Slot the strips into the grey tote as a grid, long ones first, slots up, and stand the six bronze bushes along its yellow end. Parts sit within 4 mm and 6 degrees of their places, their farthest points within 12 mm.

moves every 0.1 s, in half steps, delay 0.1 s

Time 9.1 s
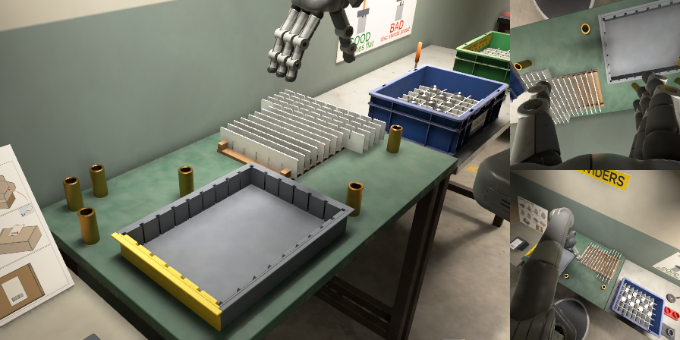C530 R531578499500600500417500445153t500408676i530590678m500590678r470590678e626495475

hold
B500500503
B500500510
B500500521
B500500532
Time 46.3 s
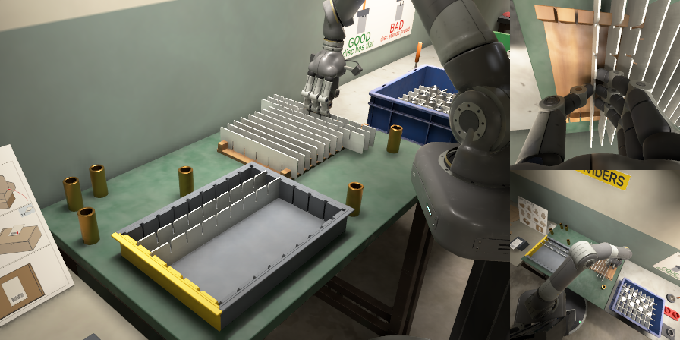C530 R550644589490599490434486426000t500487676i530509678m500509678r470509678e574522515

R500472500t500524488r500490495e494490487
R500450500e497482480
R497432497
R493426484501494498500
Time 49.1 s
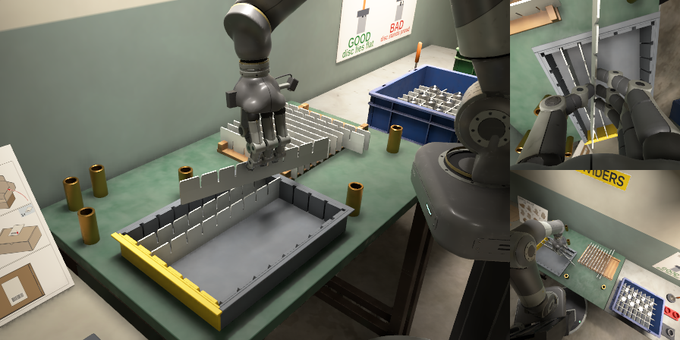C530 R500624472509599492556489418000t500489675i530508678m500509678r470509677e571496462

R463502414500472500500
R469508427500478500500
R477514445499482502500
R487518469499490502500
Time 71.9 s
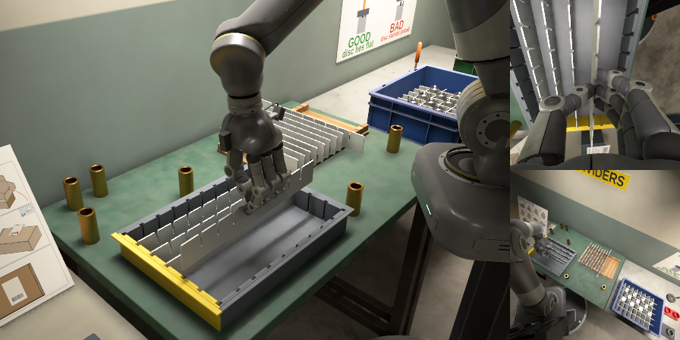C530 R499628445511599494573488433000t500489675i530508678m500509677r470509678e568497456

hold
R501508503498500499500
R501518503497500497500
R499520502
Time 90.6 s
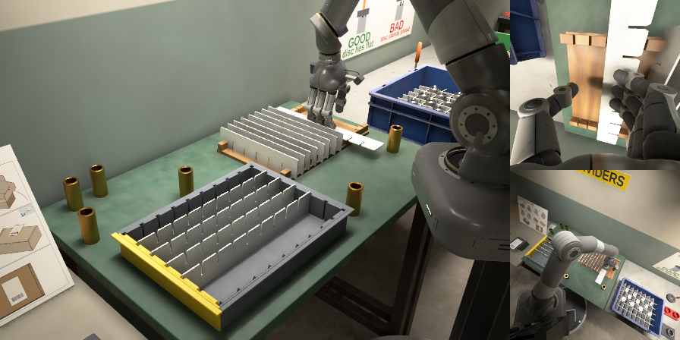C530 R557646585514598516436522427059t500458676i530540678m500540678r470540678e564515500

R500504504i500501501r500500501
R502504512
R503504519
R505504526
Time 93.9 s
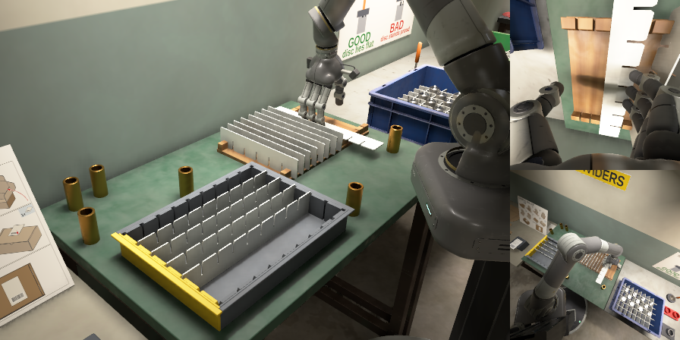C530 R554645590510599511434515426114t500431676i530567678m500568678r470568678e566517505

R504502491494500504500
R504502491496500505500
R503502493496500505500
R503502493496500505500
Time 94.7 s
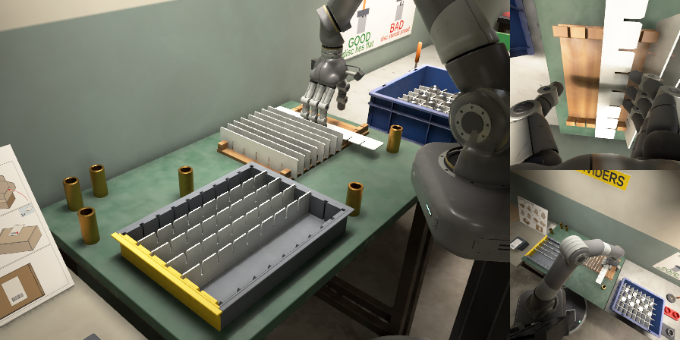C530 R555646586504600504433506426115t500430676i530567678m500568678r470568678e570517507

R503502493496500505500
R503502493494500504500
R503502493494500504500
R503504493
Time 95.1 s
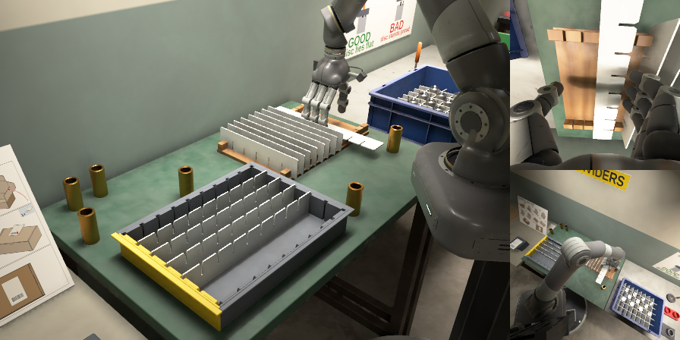C530 R555647585501600501433501425115t500430676i530567678m500568678r470568678e573517508

R502510494
R499518497499500502500
R500522500
R502522501
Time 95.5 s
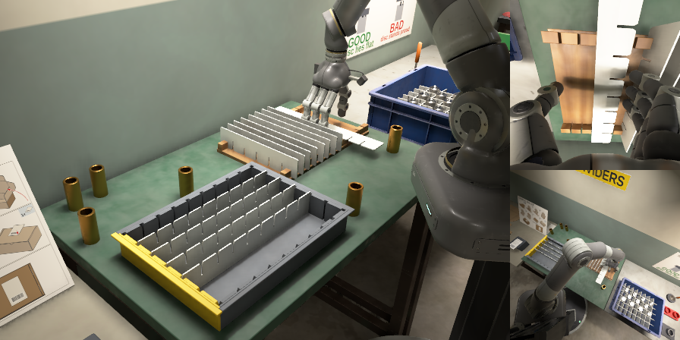C530 R556650584500600500433500425115t500430676i530567678m500568678r470568678e573518510

R500516500
R500512500
R501510503
hold
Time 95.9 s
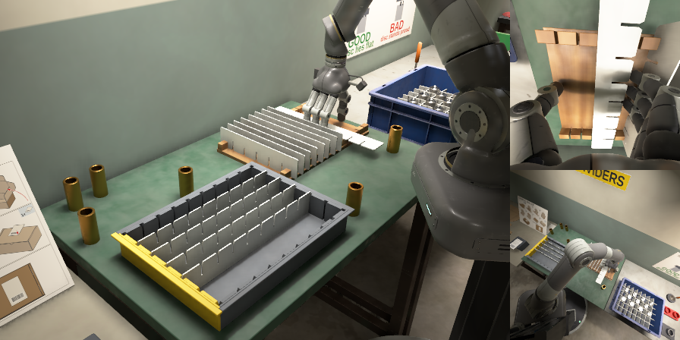C530 R556653584500600500433500425115t500430676i530567678m500568678r470568678e572519511

R500502500
R500498500
R500496500
R502494501
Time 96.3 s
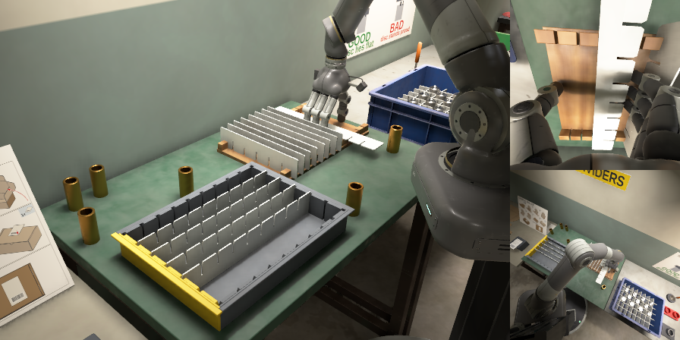C530 R556653584500600500433500425115t500430676i530567678m500568678r470568678e573519511

R502492501
R502490501501502498500
R500486500504502495500
R498482499510500491500
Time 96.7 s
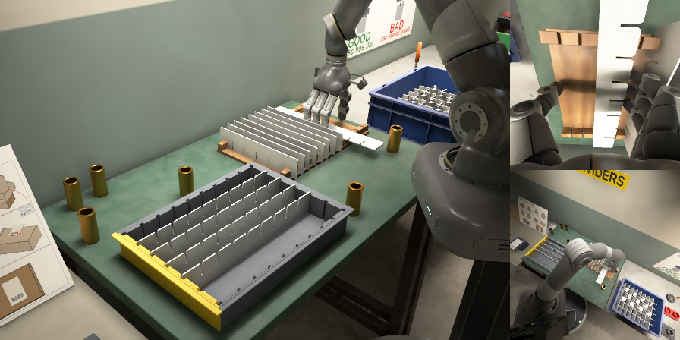C530 R556651585501600501433502426115t500430676i530567678m500568678r470568678e572518510

R499480497513498488500
R499478497513500488500
R500476500513500488500
R501476503513500488500
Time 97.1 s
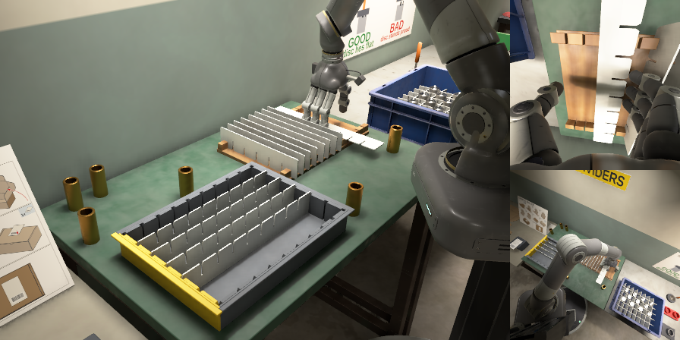C530 R556646585509599511434515427115t500430676i530567678m500568678r470568678e567515503

R502478501511500489500
R503480503508500490500
R504482506
R506484507503500497500
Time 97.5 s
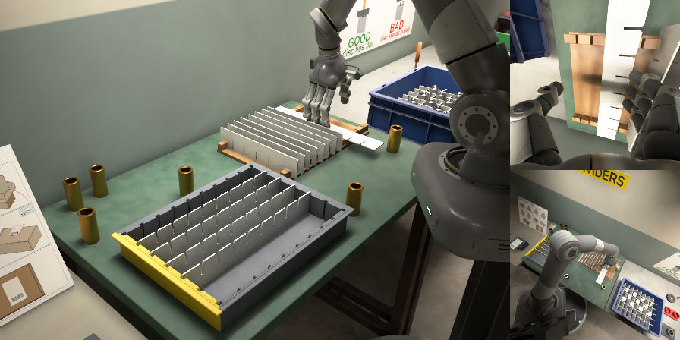C530 R557642585516597517435523428115t500430676i530567678m500568678r470568678e564513498

R509486510
R509488510
R509490510
R508492507
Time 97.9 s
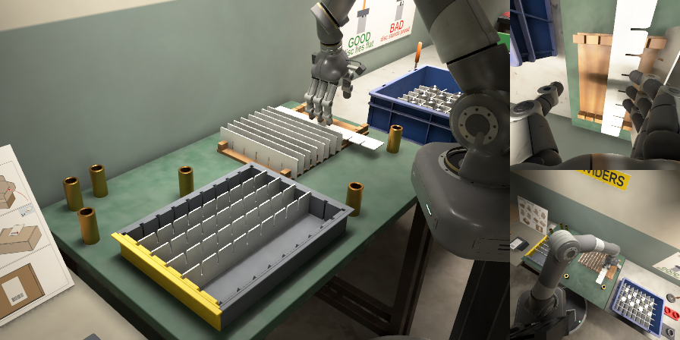C530 R559639588516597519435525428115t500430676i530567678m500568678r470568678e565512498

R505494504
hold
hold
hold
R499508497491500507500t500497500i500503500m500503500r500502500
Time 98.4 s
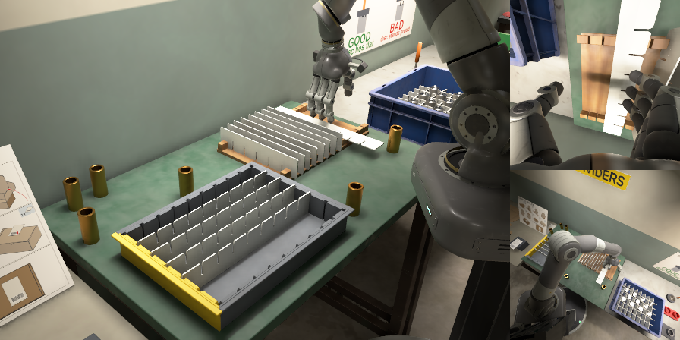C530 R560638588516597518435525428115t500430676i530567678m500568678r470568678e566512498

R496514494483500515500
R495520491480502518500m500502500r500502500
R490524487479500520500e525516536
R489528489482500519500
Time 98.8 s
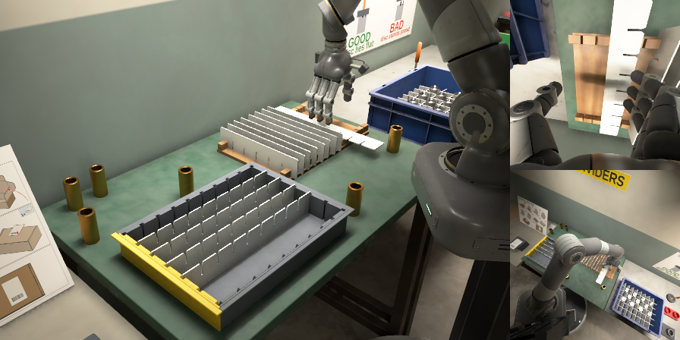C530 R558642586506600506433509426120t500428676i530570678m500570678r470570678e571515505

R494530493483500515500
R497528497490500509500
R497526497
R497522497
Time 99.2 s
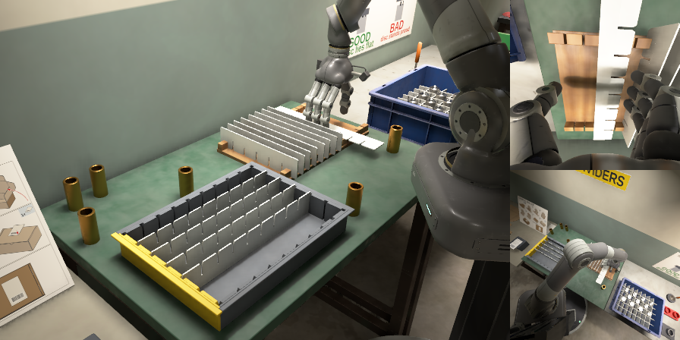C530 R557648585497600497433496426120t500427676i530570678m500570678r470570678e574518511

R501518498
R504510501
R504504506
R504500512
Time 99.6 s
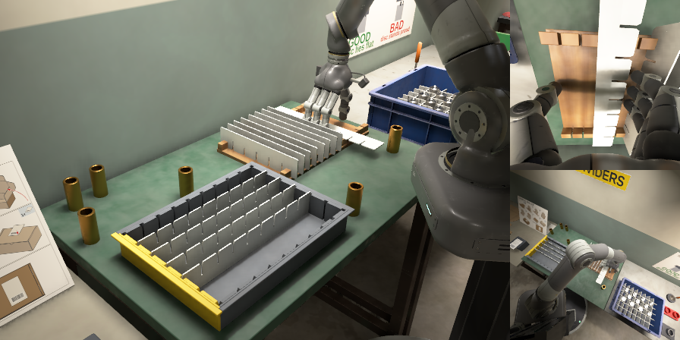C530 R557651585497600497433496426120t500427676i530570678m500570678r470570678e574520512

R503500519
R502500527
R503500529
R503500531
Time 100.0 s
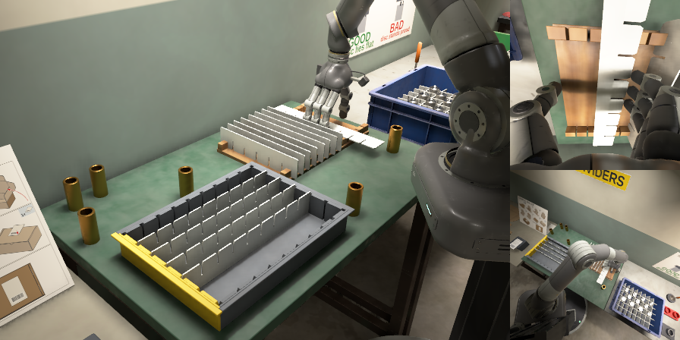C530 R557651589497600497433496426120t500427676i530570678m500570678r470570678e574523515

R503500529
R504500527
R504500523
R503500514
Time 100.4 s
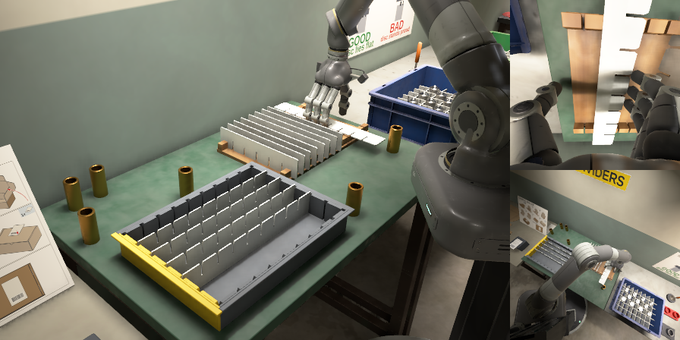C530 R558651596497600497433496426120t500427676i530570678m500570678r470570678e574526519

R500500504
hold
hold
R497494492507500494500t500506500i500496500m500496500r500496500
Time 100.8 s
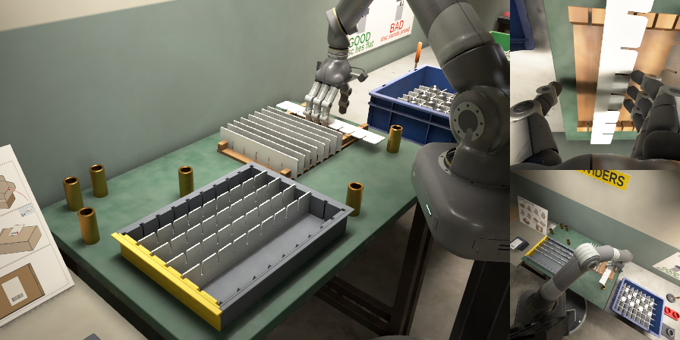C530 R558651597497600497433496426120t500427676i530570678m500570678r470570678e574526519

R493488484513500488500t500513500i500488500m500488500r500489500
R492486477516500487500i500488500m500488500r500488500
R493488480517500485500i500488500m500488500r500488500
R496492483517500485500t500504500i500495500m500495500r500495500
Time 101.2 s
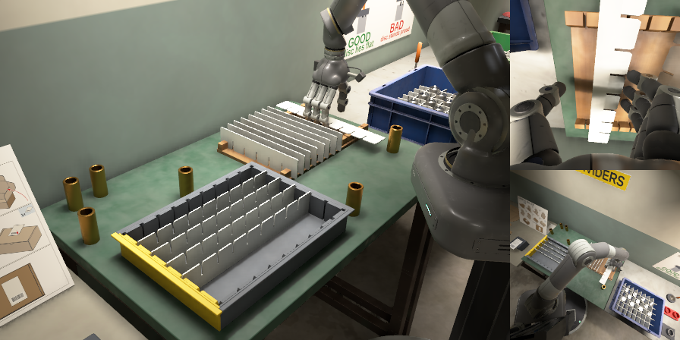C530 R557649594505600506433508426099t500438676i530560678m500560678r470560678e568521511

R495494485514500486500t500504500i500495500m500495500r500495500
R498498488514500486500t500506500
R499500491512500487500t500501500i500495500m500495500r500496500
R495502491511500489500i500498500m500499500r500498500
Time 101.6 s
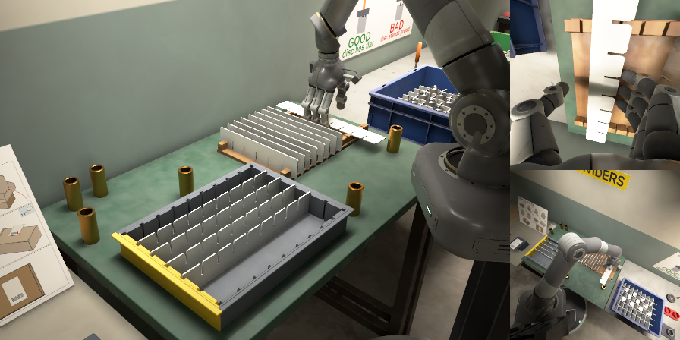C530 R557648591515597517435523428089t500442676i530554678m500554678r470554678e561519503

R495502491510500491500t500501500i500498500m500498500r500498500
R496504494508500490500t500511499i500495500m500494500r500494500
R497504497507500492500t500501500i500499500m500499500r500499500
R499504502t500501500i500502500m500502500r500501500
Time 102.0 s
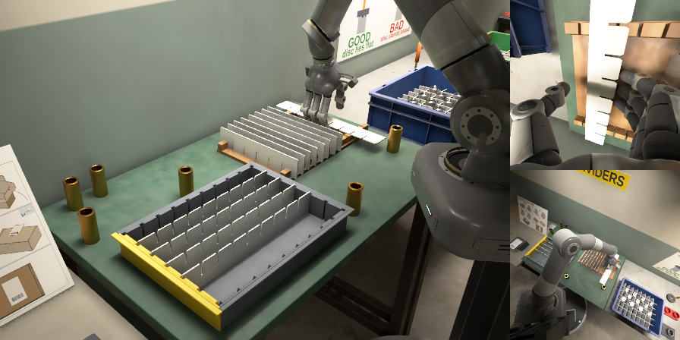C530 R556649590522595524436532430081t500446676i530550678m500550678r470550678e555520499

R505500504i500503500r500503500
R508498507
R506494507
R507490509
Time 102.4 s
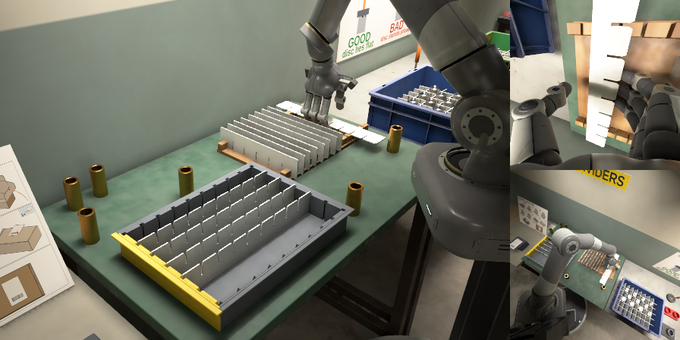C530 R557649591522594525437534430084t500445676i530552678m500553678r470552678e556520500

R509486510
R512486513
R512488513
R513490512
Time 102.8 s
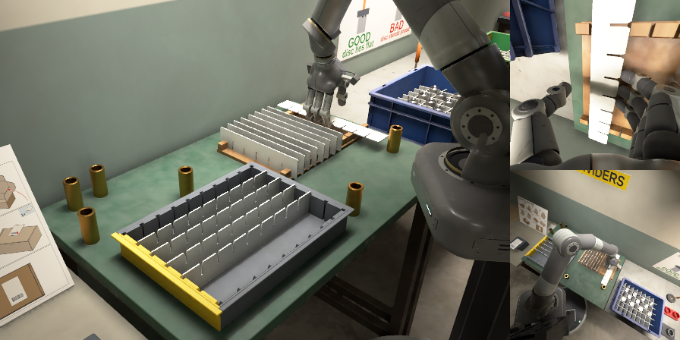C530 R559646594522594525437534430085t500445676i530553678m500553678r470553678e558519501

R509490510
R509488510
R511486511
R512484513
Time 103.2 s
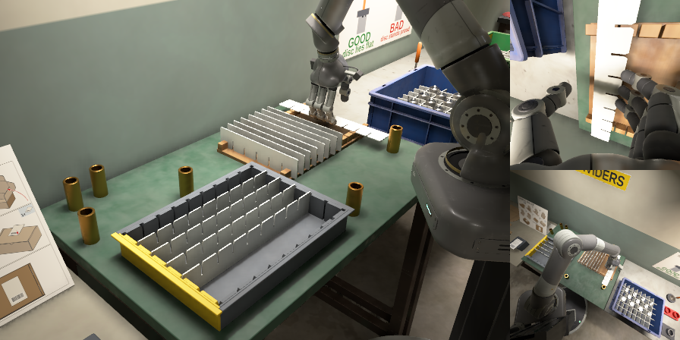C530 R561644596522594525437534430085t500445676i530553678m500553678r470553678e559518501

R512484513
R512484513
R514482514497500503500
R514482514496500505500
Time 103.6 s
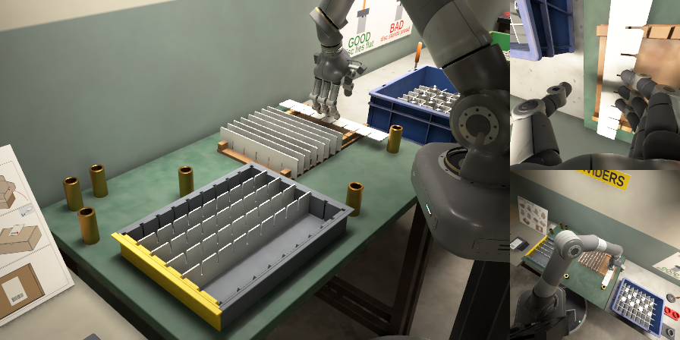C530 R564640599522594525437533430085t500445676i530553678m500553678r470553678e562518503

R512486513496500505500
R510490513494500504500
R508494512493500506500
R507500509493500506500
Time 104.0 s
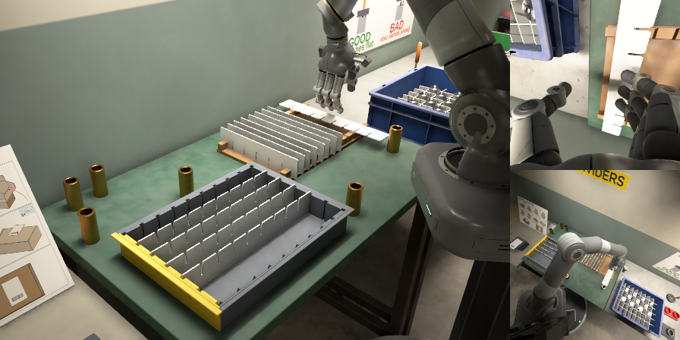C530 R566637602519596520435528429085t500445676i530553678m500553678r470553678e567518506

R508500507
R505502504499500502500
R503502503
hold
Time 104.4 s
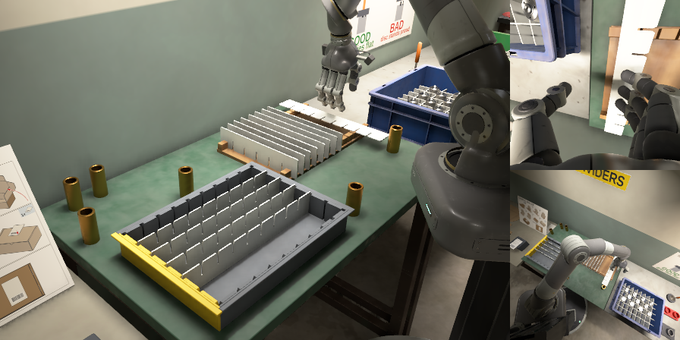C530 R568638603516597518435524428085t500445676i530553678m500553678r470553678e568518508

hold
hold
R484504481497500501500t500505500i500495500m500495500r500495500
R468512461494500504500e487494484
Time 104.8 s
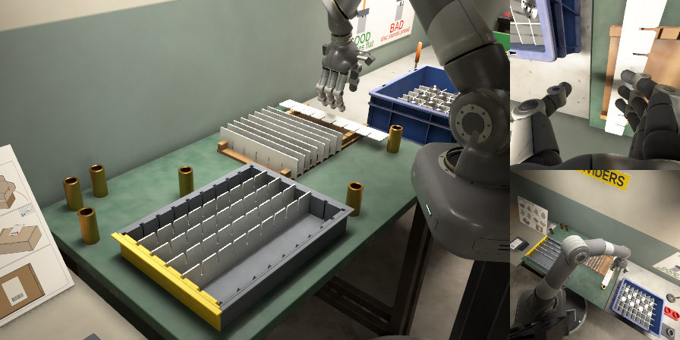C530 R567638602516597517435524428084t500446676i530552678m500552678r470552678e568518507

R460522454493500506500i500495500m500495500r500495500
R463532457493500506500t500500499i500499500m500499500r500500499
R475540471493500506500t500506499i500497500m500497500r500497500
R487542484494500504500t500503500
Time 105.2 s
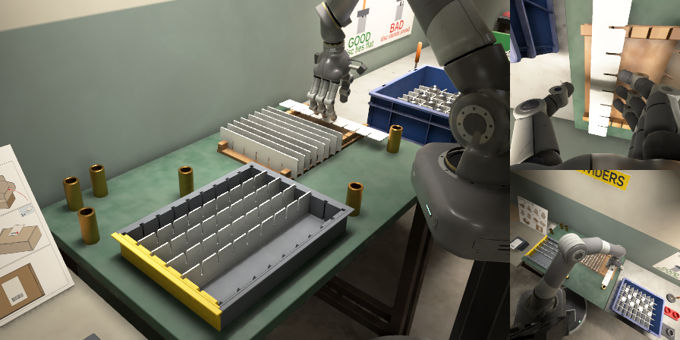C530 R559645593512598513434517427075t500450676i530548678m500548678r470548678e566518506

R496536494t500506500i500497500m500497500r500496500
R499528497499500502500t500501500i500499500m500499500r500499500
R500518500t500499500
R500512500
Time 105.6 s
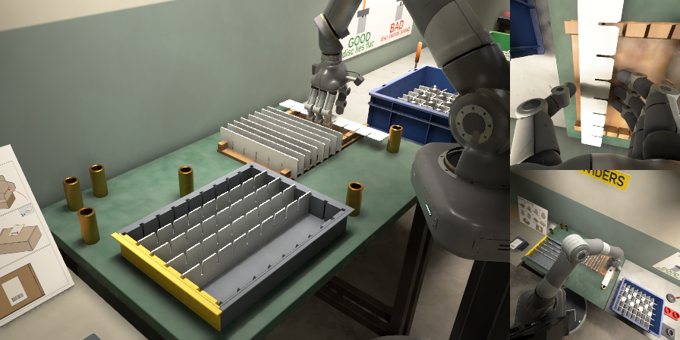C530 R558651592510599512434516427070t500453676i530546678m500546678r470545678e565521509

Rt500499500
hold
hold
hold
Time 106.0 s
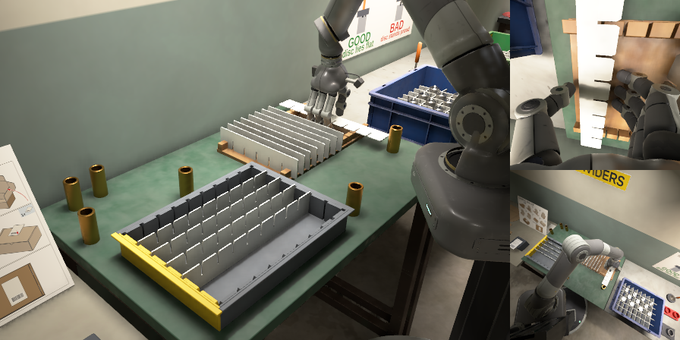C530 R558652592510599512434516427070t500453676i530546678m500546678r470545678e565521509

Rt500507500i500493500m500492500r500493500
R499500497t500512500i500488500m500488500r500488500
Rt500512500i500488500m500488500r500488500
R499502497t500512500i500488500m500488500r500488500
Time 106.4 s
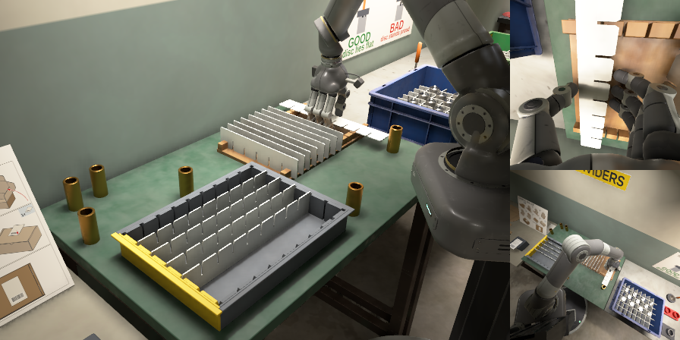C530 R558652592510599512434516427052t500461676i530536678m500536678r470536678e565521509

Rt500504500i500488500m500488500r500488500
Rt500497500i500488500m500488500r500488500
Ri500488500m500488500r500488500
R500498500t500503500i500500499m500500499r500501500
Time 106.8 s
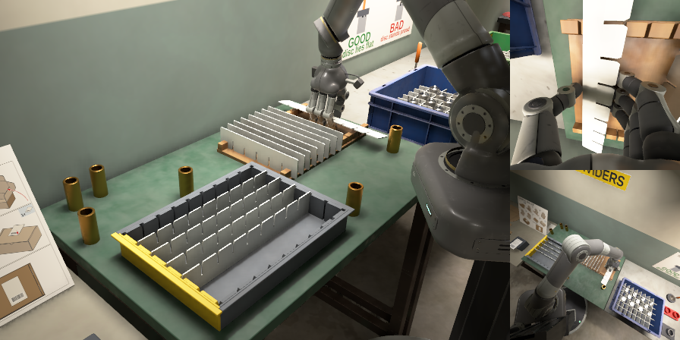C530 R558652592510599512434516427037t500463676i530523678m500523678r470522678e565521509

R502498501t500509499i500501499m500501499r500502499
R503498503t500513498i500501499m500501499r500501499
R503498503
R505498504t500507499i500498500m500498500r500497500
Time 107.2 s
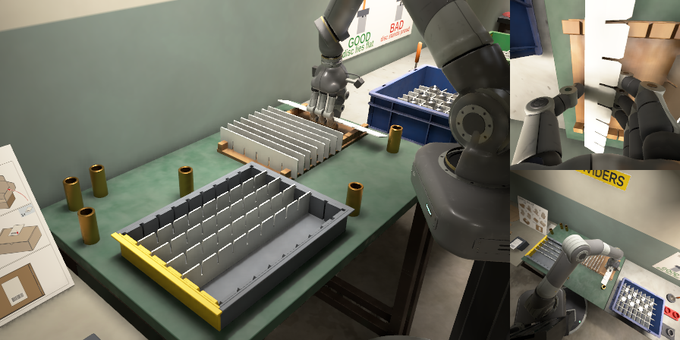C530 R559652592510599512434516427028t500472675i530523677m500523677r470523677e565521509

R504498506t500505499i500497500m500497500
R504500506m500497500r500497500
R504500506t500504499i500497499m500497499r500497499
R504498506i500497500m500497500
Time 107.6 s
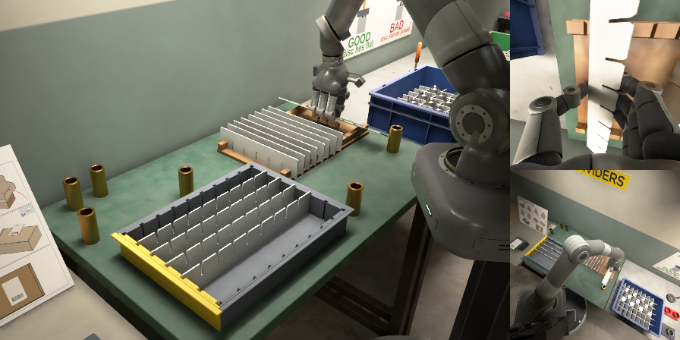C530 R560652594510599511434516427020t500477674i530520677m500520677r470520677e566522510

R505498504t500503500r500497500
R505498504t500499502i500500501m500500501r500500501
R503498503t500500502i500498501m500498501r500498501
R501500503t500501502
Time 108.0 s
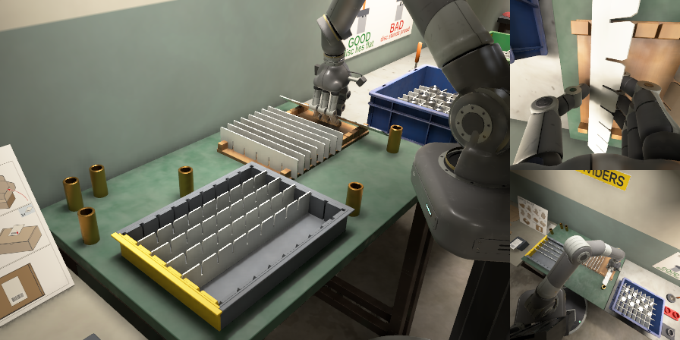C530 R560652595510599512434516427018t500477675i530519678m500519678r470518678e566522510

Rt500503501
Rt500500501r500501500
Rt500502499i500499499m500499499r500499500
Rt500505498i500497499m500497499r500498500
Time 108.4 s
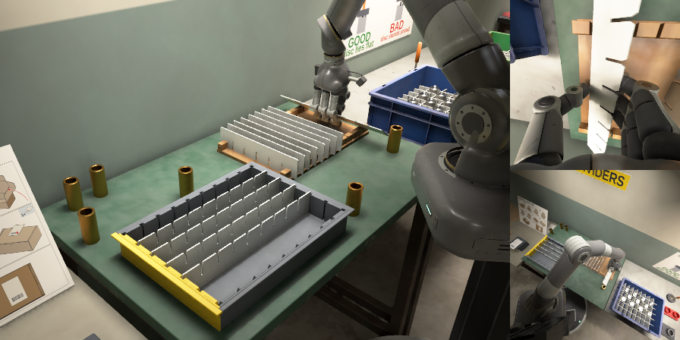C530 R560652595510599512434516427015t500479676i530517678m500517678r470517678e566522510

R502498501t500506497r500497499
R505498504t500503499i500499500m500499500r500499500
R509496510t500498500i500503500m500503500r500503500
R508494507t500495502i500505501m500506501r500505501
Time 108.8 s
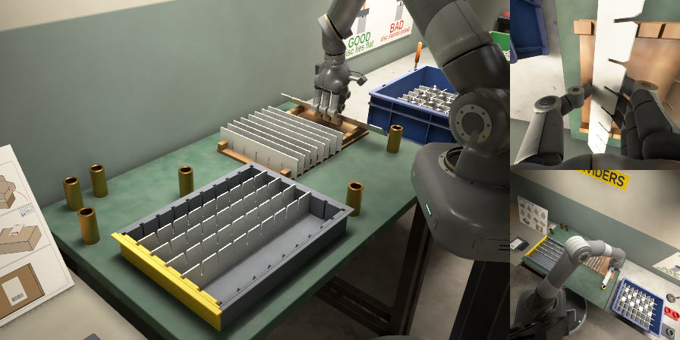C530 R561651596510599512434516427009t500483674i530515677m500515677r470516677e567522511

R503490503497500501500t500495502i500505501
R500486500497500503500
R500482500496500505500
R500482500493500506500
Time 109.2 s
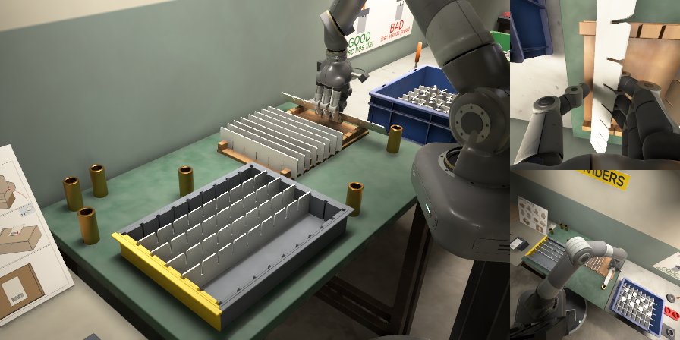C530 R562648596508599509433513427019t500478676i530520678m500520678r470520678e569521511

R502482501491500507500t500499500
R503482503490500509500
R504482506490500509500
R507484505490500509500
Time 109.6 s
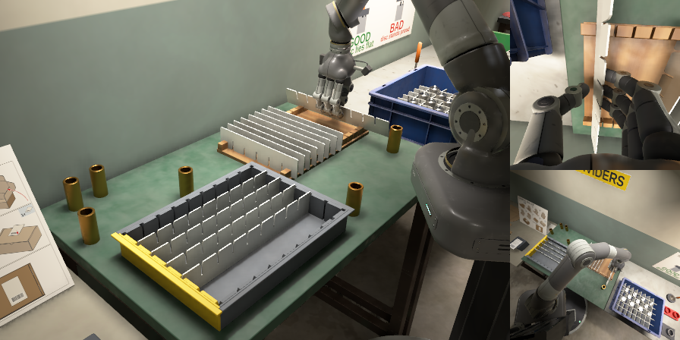C530 R562644597503600503433504426020t500478676i530520678m500520678r470520678e574521513

R506486507490500509500
R506490507490500509500
R506492507490500509500
R504492506492500510500
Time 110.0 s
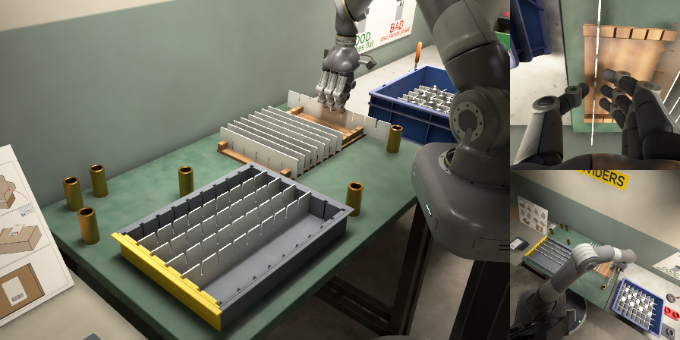C530 R563642598496600495433494426020t500477676i530520678m500520678r470520678e578523517

R503494503493500508500
R502496501493500506500
hold
R495498496497500503500
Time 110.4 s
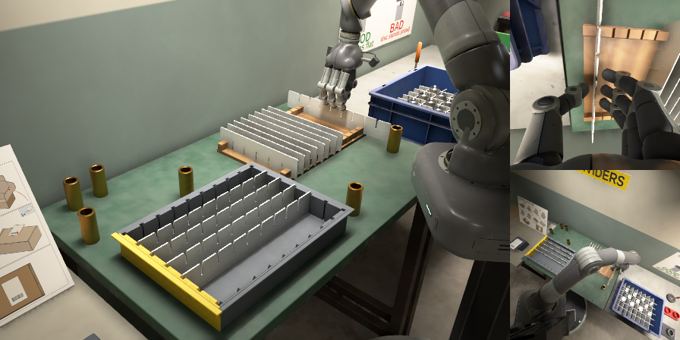C530 R564641598491599491433487426020t500477676i530520678m500520678r470520678e581524519

R493498491
hold
R499500497
hold
